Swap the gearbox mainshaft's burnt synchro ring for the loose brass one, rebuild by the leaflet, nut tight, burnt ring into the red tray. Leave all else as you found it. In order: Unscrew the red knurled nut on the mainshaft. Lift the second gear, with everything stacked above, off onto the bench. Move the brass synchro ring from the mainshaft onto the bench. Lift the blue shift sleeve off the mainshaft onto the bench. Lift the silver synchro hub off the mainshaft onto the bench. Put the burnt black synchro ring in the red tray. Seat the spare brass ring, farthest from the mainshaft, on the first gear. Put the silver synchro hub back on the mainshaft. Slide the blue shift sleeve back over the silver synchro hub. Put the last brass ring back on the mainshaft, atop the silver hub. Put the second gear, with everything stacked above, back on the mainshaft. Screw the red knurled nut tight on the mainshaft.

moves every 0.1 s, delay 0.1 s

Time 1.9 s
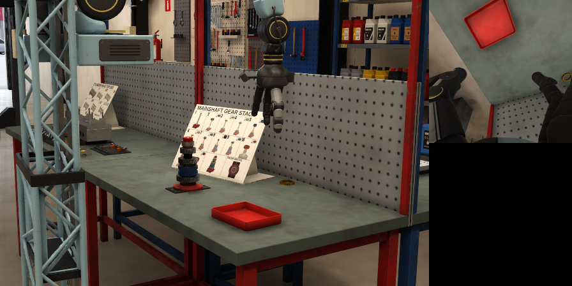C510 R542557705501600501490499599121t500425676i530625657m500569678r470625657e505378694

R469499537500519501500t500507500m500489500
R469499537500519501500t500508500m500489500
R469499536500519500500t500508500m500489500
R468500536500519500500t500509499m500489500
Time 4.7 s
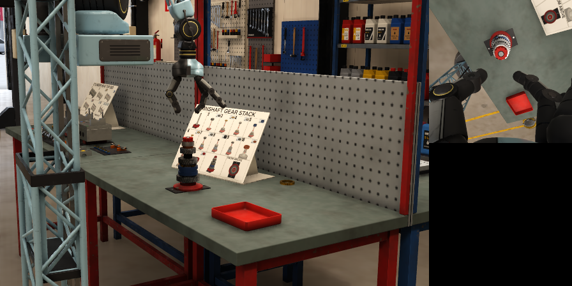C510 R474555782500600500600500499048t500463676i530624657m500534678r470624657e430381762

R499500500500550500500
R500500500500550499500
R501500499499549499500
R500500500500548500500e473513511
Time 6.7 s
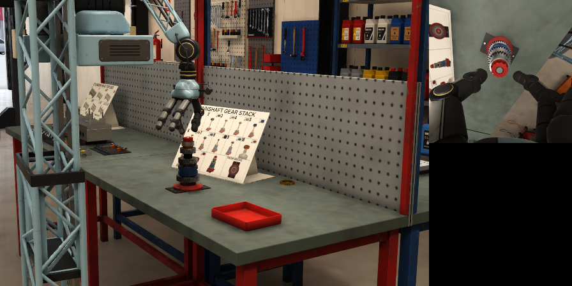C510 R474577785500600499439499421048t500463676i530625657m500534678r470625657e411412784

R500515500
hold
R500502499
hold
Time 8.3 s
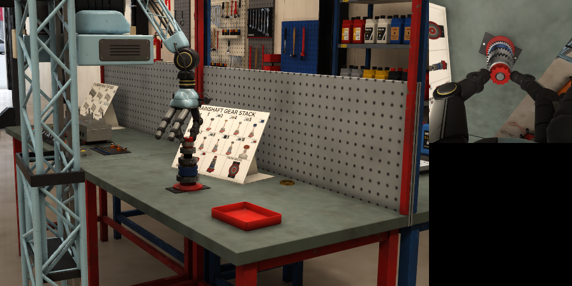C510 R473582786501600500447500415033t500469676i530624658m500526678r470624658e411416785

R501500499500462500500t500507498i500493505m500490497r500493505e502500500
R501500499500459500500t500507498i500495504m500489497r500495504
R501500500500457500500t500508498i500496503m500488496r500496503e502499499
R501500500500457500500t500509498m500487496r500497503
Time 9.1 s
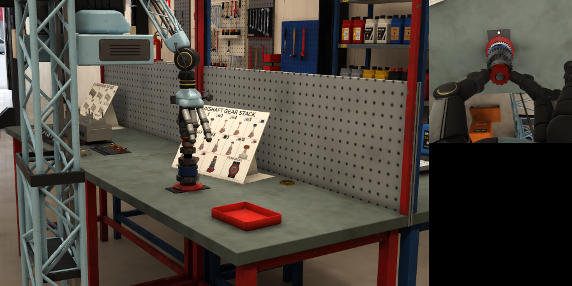C510 R474582786501600500558499418032t500470675i530613666m500525677r470613666e413414785

R500500500500458501500t500513496i500496503m500481494r500496502e504499499
R501500500500458501500t500514496i500496503m500480493r500495503
R501500500500457500500t500514496i500496502m500479493r500496502e504498499
R501500501500457500500t500515495i500496502m500478492r500496502
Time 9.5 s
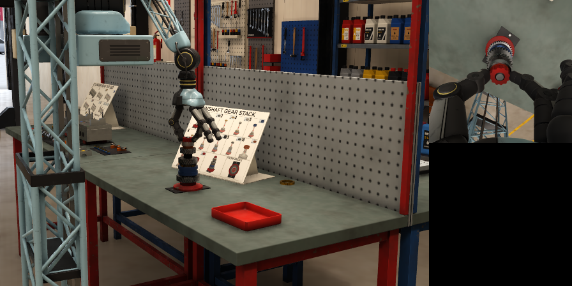C510 R474582786500600500594500466031t500470675i530609669m500525677r470608669e415413784

R500500500500457500500t500516495i500496502m500477492r500496502e504498499
R501500501500457500500t500517495i500496502m500476491r500496502
R501500500500457500500t500517494i500496502m500475490r500496503e505498499
R501500500499457501500t500518494i500496502m500474490r500496503
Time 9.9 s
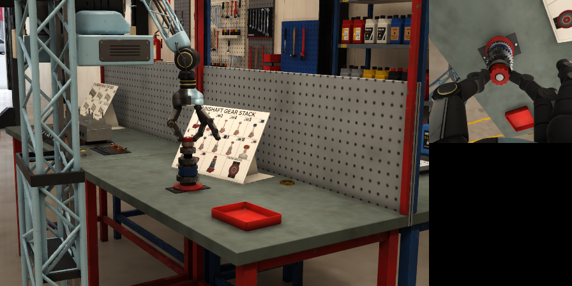C510 R474582786501600500596499527031t500470675i530603672m500524677r470603671e417412784

R500500500499457501500t500519494i500496502m500473490r500496503e507497499
R500500500500458500500t500520493i500495503m500472489r500495502e508496498
R500500500500458500500r500496502
R500500500500458500500t500519494i500496502m500473490r500496501e507497498
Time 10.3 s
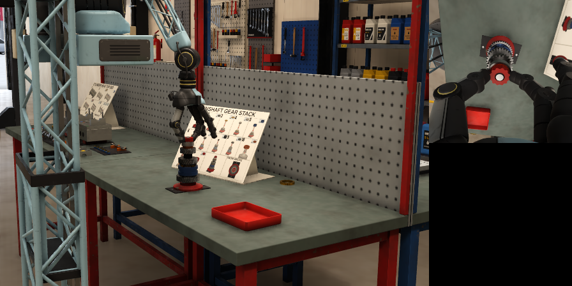C510 R474582786501600500568500573030t500471675i530599674m500524677r470599675e419411783

R501500500500458501500r500498501
R501500500500457500500t500518494m500474490e508497498
R501500500499456500500
R500500500499456500500t500516495m500477492r500499500
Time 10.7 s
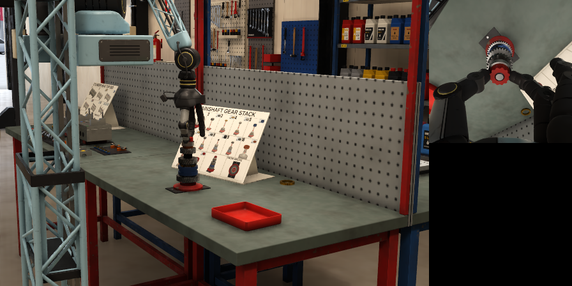C510 R474582786500600501513499599030t500470675i530595676m500524677r470596676e423409782

R500500500499456500500e512495497
R500500500500457500500t500515495m500479492e510495497
R500500500500461500500t500507498m500490497
R500500500500469500500t500499500m500499500r500501500
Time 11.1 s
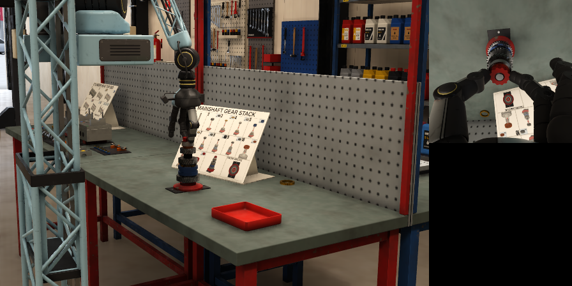C510 R474582786501600500445500584031t500470675i530595676m500524677r470594676e429406780

R501500500500488500500m500501500
R501501500500510500500e492504503
R500501500499528500500t500499500
R500500500500538500500t500498500m500500499
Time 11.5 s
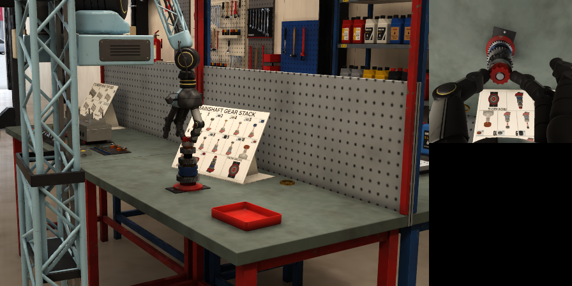C510 R474582786500600500440500580035t500469675i530595676m500527678r470596676e427407781

R501500500500542500500t500496500m500503500e487506504
R501500499500543500500t500496500m500503500
R499500500500543500500t500498500e487506504
R500500500500543500500t500501500i500511494m500503500r500511495
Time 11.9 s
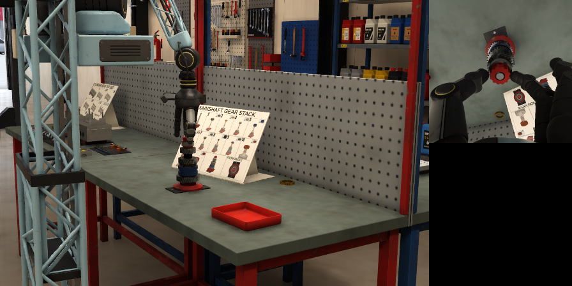C510 R474582786500600500496500600041t500465676i530595676m500529677r470596676e423409782

R501500499500543500500t500501500i500519489r500517491e490505503
R501500499500543500500i500520488m500503500r500516490
R500499499501543500500i500517488r500514490e492504502
R500499499501542499500i500511492r500513490
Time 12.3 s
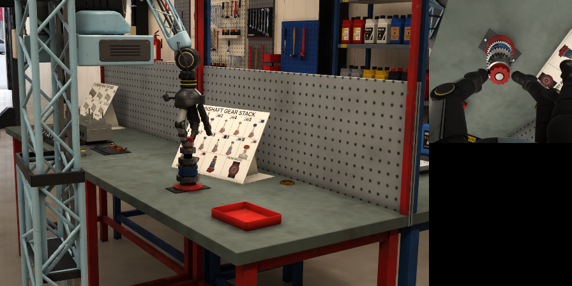C510 R474582786500600500556500583043t500465676i530615665m500532678r470612667e419411783

R500500499500542499500i500507494r500510492e492504502
R500500499500543500500
R500500499500543500500i500501499e494504502
R500500499500542500500i500505496r500501499
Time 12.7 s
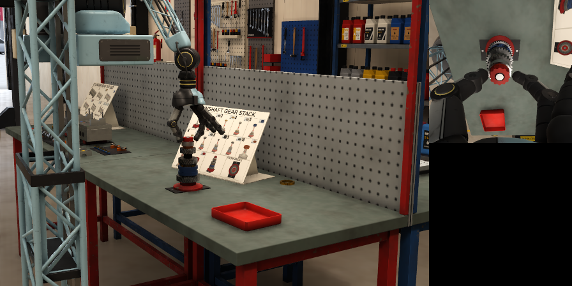C510 R474582786501600500594499534044t500465676i530620661m500533678r470623658e417412784

R499500499500542500500i500505496r500501499e493505502
R500500500501543500500
R500500500501543500500e495503501
R500500500500543500500
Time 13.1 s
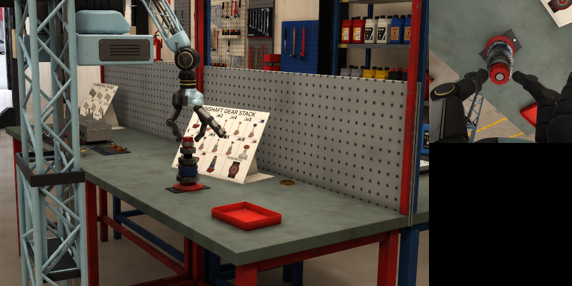C510 R474582786500600500596500473044t500465676i530624658m500533678r470624657e415414785

R499500499500542500500
R499499500500542500500e495502501
R500499500500542500500
R499500500500543499500e494503501
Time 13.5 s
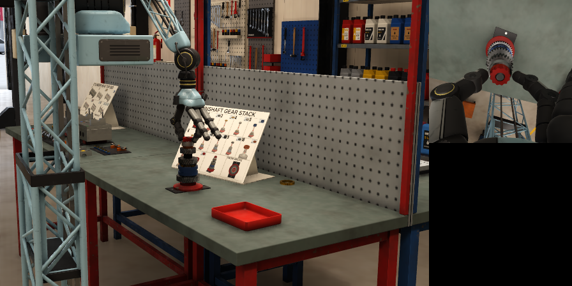C510 R474582786500600500568500427044t500465676i530623658m500533678r470625657e413414785

R499500500500543499500
R500500499500542500500e496502501
R500500500500541500500
R500500500500540500500t500503500m500497500e496503501
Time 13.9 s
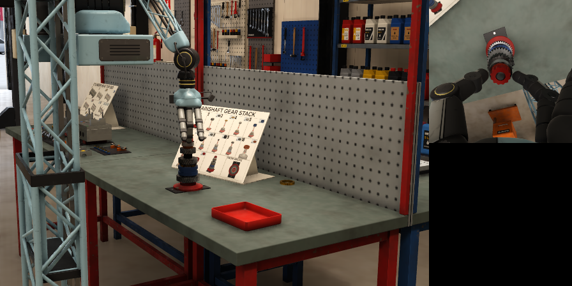C510 R474582785500600500505500400044t500465676i530623658m500533678r470625657e411415785

R499500501501541500500t500504500m500496500
R500500500500540500500t500504500e497503501
R500500500500535500500t500504500m500496500
R500500500500528500500t500504500m500496500
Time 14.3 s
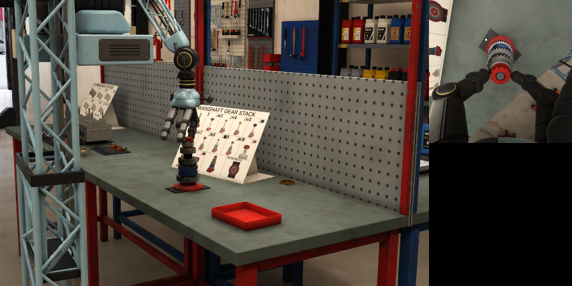C510 R473582786500600500449500414037t500469676i530623658m500529678r470625657e410416785

R500500500500516500500t500502499i500501499m500497499
Rt500513496i500499501m500481493r500495504
Rt500524491i500495504m500465485r500493506
Rt500529488i500492507m500460480r500492506
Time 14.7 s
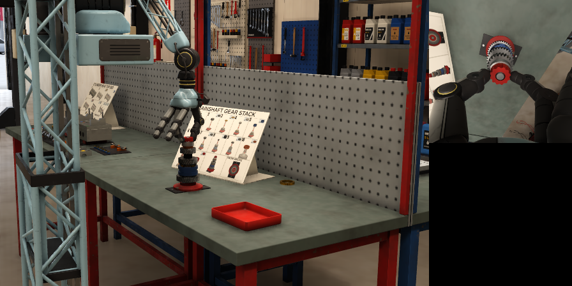C510 R473582786500600500433500426031t500471675i530622659m500525677r470622659e411416785

R501499499500498500500t500527489i500492506m500462482r500492506
R501499499500489500500t500527489i500492506r500492506e497500500
R500499498500479499500t500526490i500492505m500463483r500492505
R501499498500468499500t500525490i500492505m500464484r500492505e500498499
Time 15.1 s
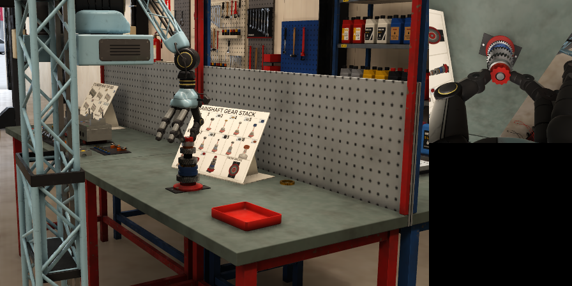C510 R473582786500600500441500419030t500472675i530612667m500525677r470612666e410416785

R501499498500462500500t500525491i500492505m500465485r500492505e502498499
R501499498500459500500t500524491i500492505m500466485r500492505
R501499498500458500500r500492504e503498499
R502499498500458500500m500467486r500492504
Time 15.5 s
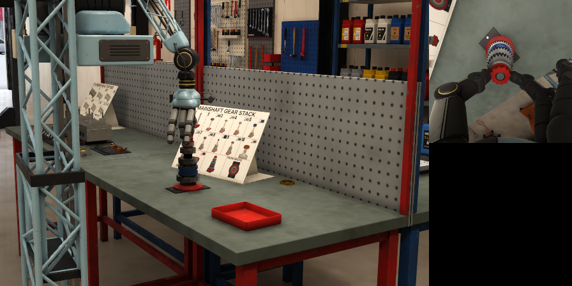C510 R473582786501600500491500400030t500472675i530602673m500525677r470602673e411415785

R502499499500457500500t500523491r500494503e503498500
R502499499500457500500r500496502
R502499499500457500500t500523492e503497499
R502499499500457500500
